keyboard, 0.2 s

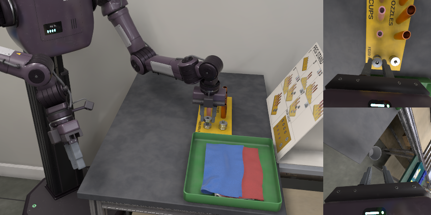R -235 661 811, 33 85 -42, 52 -53 -67, 31. L 162 722 1144, 1 100 8, 98 0 -18, 29. Base. Camera 1604, 0 51 86, 100 1 0

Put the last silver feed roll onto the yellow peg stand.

L> f4 x29
